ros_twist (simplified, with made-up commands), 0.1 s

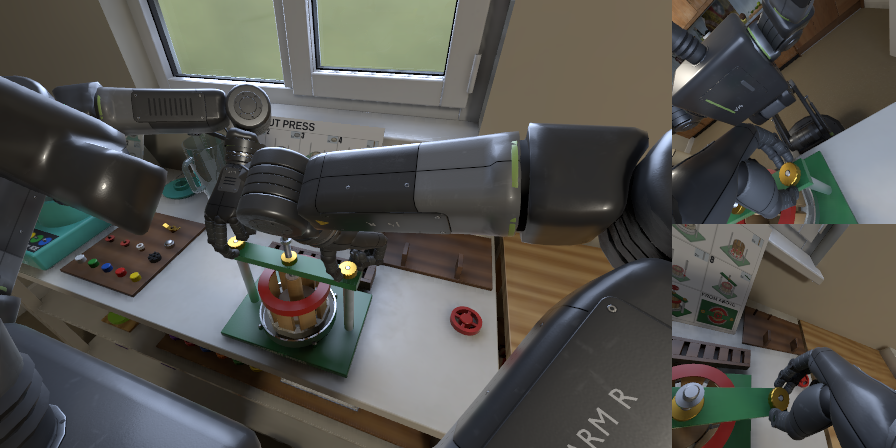R 424 -112 925, 0 1 -100, 87 -49 -1, 24, tips 14 26 125, 24 65 126, 7 66 125, -10 41 66, -21 39 59. L 421 96 924, 0 1 -100, 100 8 0, 30, tips 13 -24 124, 24 -69 126, 7 -69 125, -10 -43 57, -22 -42 52. Base. Camera 113 -221 1288, 71 29 -64, 35 -94 -4

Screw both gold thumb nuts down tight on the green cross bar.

right_twist: {linear: {x: -0.002, y: -0.003, z: -0.005}, angular: {x: 0.00, y: 0.02, z: -1.89}}
right_gripper: {position: 0.007}
right_thumb: {thumb_x: 0.006, thumb_y: 0.041, thumb_z: -0.022}
right_index: {index_x: -0.005, index_y: -0.018, index_z: -0.003}
right_middle: {middle_x: -0.002, middle_y: -0.029, middle_z: -0.005}
right_ring: {ring_x: 0.000, ring_y: 0.000, ring_z: 0.000}
right_little: {little_x: 0.000, little_y: 0.000, little_z: 0.000}
left_twist: {linear: {x: -0.007, y: 0.002, z: 0.003}, angular: {x: 0.03, y: -0.04, z: 2.09}}
left_gripper: {position: 0.035}
left_thumb: {thumb_x: 0.000, thumb_y: 0.000, thumb_z: 0.000}
left_index: {index_x: -0.010, index_y: 0.004, index_z: 0.000}
left_middle: {middle_x: 0.000, middle_y: 0.000, middle_z: 0.000}
left_ring: {ring_x: 0.000, ring_y: 0.000, ring_z: 0.000}
left_little: {little_x: -0.001, little_y: 0.002, little_z: 0.032}
cmd_vel: {linear: {x: 0.000, y: 0.000}, angular: {z: 0.00}}
